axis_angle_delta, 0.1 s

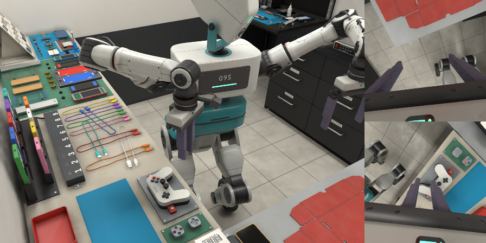R 411 -233 161, -1 1 -100, 68 -74 -1, 30. L 429 313 175, 0 0 -100, 0 -100 0, 128. Base. Camera 1082 -444 766, -78 23 -57, 28 96 0

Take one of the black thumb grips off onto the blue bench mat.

right position: 0.9 -3.4 -2.1; rotation: -0.04 -0.05 -1.00 9.0
left position: 0.0 0.0 0.0
base: 0.0 0.0 0.0
